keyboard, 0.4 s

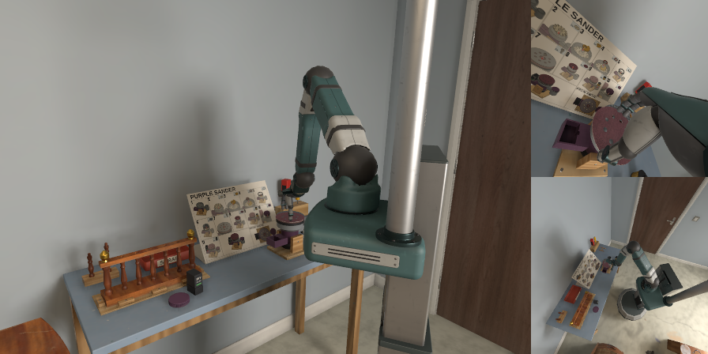R 94 483 1376, -4 98 18, -22 -19 96, 76, tips 15 1 125, 21 92 126, 4 93 125. Base. Camera 684, 0 23 97, 100 0 0

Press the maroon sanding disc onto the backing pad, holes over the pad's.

> a3 f16 w6 q1
